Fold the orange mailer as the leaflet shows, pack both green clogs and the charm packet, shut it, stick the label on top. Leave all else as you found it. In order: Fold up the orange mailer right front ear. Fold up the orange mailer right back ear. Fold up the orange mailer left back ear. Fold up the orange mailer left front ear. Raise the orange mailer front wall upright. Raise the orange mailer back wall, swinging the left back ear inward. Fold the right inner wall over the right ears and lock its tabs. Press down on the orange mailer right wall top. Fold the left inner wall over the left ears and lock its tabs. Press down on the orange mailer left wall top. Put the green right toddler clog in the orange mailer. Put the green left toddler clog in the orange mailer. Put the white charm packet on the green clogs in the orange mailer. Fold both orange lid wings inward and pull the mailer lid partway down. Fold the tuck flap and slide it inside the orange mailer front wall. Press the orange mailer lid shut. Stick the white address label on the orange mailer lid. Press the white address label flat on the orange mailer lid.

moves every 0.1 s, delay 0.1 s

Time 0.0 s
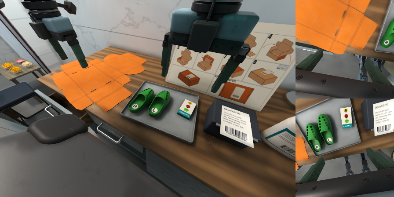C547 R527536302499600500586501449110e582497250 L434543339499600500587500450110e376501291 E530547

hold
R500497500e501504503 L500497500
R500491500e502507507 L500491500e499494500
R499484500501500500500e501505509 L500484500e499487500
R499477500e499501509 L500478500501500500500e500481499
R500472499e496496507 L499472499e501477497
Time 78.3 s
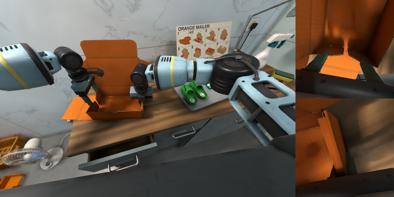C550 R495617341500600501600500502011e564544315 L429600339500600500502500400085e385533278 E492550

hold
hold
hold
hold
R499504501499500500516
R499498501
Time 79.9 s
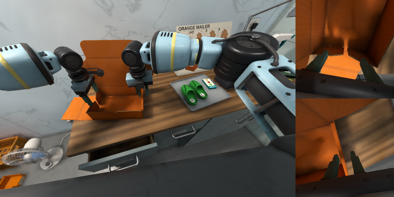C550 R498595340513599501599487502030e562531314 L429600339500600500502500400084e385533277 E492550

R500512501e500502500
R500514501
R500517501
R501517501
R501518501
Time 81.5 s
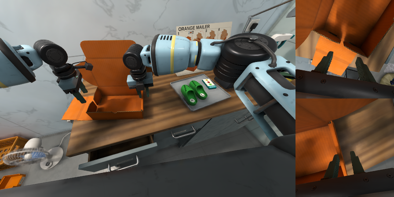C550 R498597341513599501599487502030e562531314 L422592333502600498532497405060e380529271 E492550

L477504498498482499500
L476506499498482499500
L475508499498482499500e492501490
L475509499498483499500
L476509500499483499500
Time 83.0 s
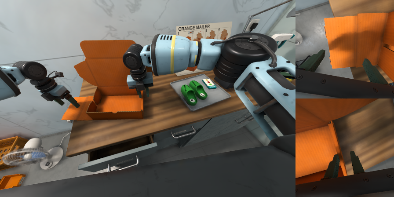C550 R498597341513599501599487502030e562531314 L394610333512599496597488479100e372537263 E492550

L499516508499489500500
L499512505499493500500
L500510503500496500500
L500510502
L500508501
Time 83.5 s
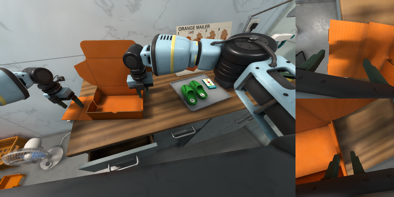C550 R498597341513599501599487502030e562531314 L394617336512599497599487494100e374541265 E492550

L500506501
hold
hold
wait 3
L499502502
hold
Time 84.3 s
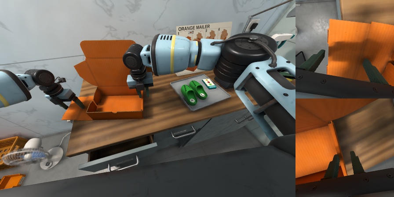C550 R498597341513599501599487502030e562531314 L394619336512599497599488494100e374542266 E492550

hold
hold
L501500501
L502500501
L504500502
L505501502
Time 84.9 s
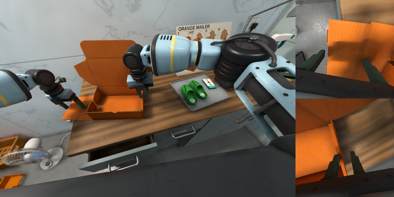C550 R498597341513599501599487502030e562531314 L394619336512599497599488494100e374542266 E492550

L505502501
L504502501
L503500502503499500500
L503499502507497499500
L503497503511496499500e488494482
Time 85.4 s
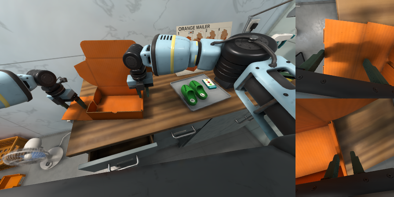C550 R498597341513599501599487502029e562531314 L396619336512599501599488495101e374542265 E492550

L503497503514494500500
L503496504514492499500
L503495505512491497500
L504492504507494494500
L504489502503498491500
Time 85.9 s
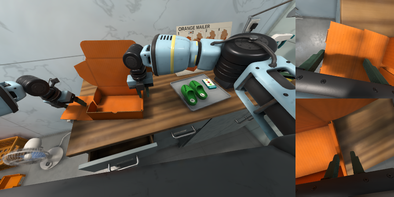C550 R498597341513599501599487502029e562531314 L397617338512596525599486505101e367541256 E492550

L505486501501501488500
L506484500500502485500
L507483500499502483500
L507484501499502483500
L508486501498503483500
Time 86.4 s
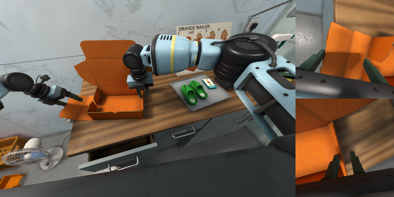C550 R498597341513599501599487502029e562531314 L398608338535590526593463504101e365542251 E492550

L509488500497504483500
L510491501498504483500
L511492501498503484491e502505504
L511485501497503484500e503502506
L511475501497503484487e503501507
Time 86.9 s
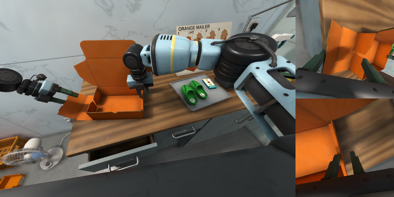C550 R498597341513599501599487502030e562531314 L401601337560577521579438502093e365544251 E492550

L513472501497504488500e503497506
L516472501497504494488
L520474502497504498500
L525476502497503499491
L530480502497503499500
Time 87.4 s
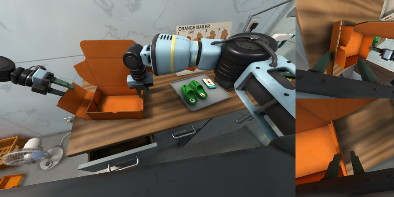C550 R498597340513599501599487502030e562531314 L410586337571569512569428501062e367542254 E492550

L534484502496504500500
L537489502496504500500
L540493502496504500500e511493517
L539499502497503499500e510494514
L537504502
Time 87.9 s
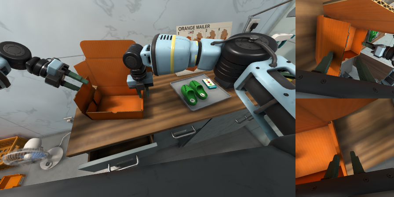C550 R498597341513599501599487502030e562531314 L430579338572569502569428501060e371538262 E492550

L531508502
L525510502
L518511502
L511513502500500500480
L504516502500500502500
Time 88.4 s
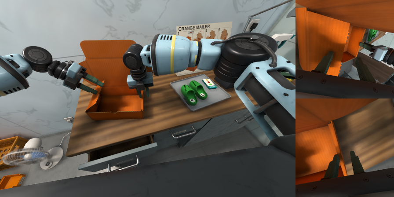C550 R498597341513599501599487502030e562531314 L444584338572569502569428501059e375539267 E492550

L499518502500500504467
L495518502499500508500
L493516501499500511474e503491503
L491514501499500515500
L491511501499500518500
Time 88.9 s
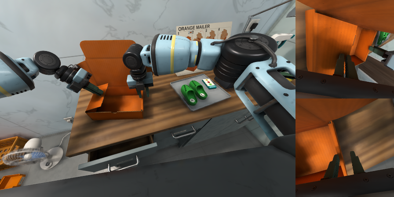C550 R498597341513599501599487502030e562531314 L442592338561579502579439502000e376538269 E492550

L494508501500500519500
L497504501500500519500
L499502501499500519500
L499502501499500519500e518480514
L500502501499500519500
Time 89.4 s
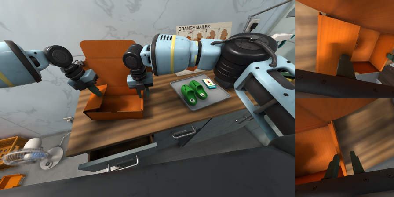C550 R498597341513599501599487502030e562531314 L440594338529596501596471502000e382530274 E492550

L499501501499500518522
L494500501499500515500
L489500501500500513540
L488500501500500510532
L488500501499500507540
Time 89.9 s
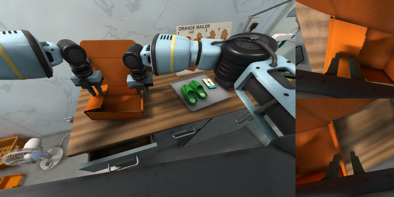C550 R498597340513599501599487502030e562531314 L437593338500600501600500502033e391521279 E492550

L487500501e500496499
L487501501500500501533e496497496
L487501501e495499496
L488502501500500500518
L491502501
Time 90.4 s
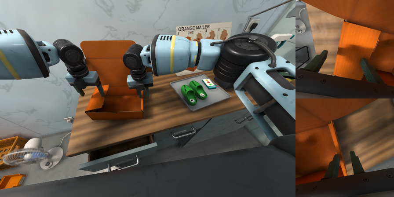C550 R498597341513599501599487502030e562532314 L430593338496600500600504502095e390520278 E492550

L494502501
L497504501
L499505502500500499500
L500505502
hold
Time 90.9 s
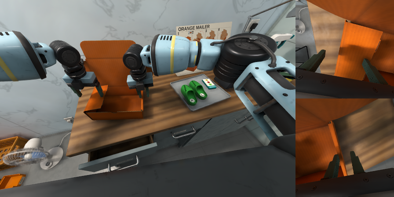C550 R498597341513599501599487502030e562532314 L428594338497600500600503502098e388521277 E492550

hold
hold
L502513502500500498500
L504523503500500496497
L504522503
L505513503500500499479
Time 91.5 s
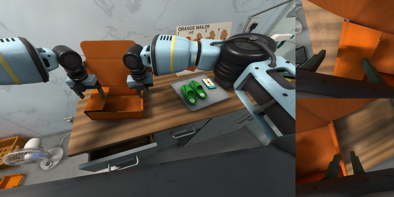C550 R498597341513599501599487502030e562532314 L429599338500600500600500502095e387524277 E492550

L505511502
L503512502500499501480
L501513502
L498513501500500500493
L499518501e502505503
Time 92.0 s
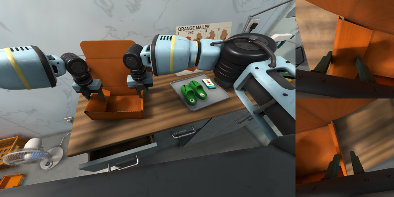C550 R498597341513599501599487502030e562532314 L432605339501600500600499503062e389527279 E492550

L499523501499500501496
L498524501
L497522502500500500494
L495516501
L494508501500500500487
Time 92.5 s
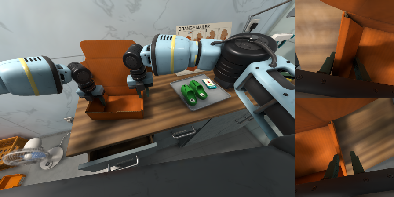C550 R498597341513599501599487502030e562531314 L431615338501600500600499502046e390532281 E492550

L493503501
L493501501500500500490
L492501501500500501486
L493501501
L495502501
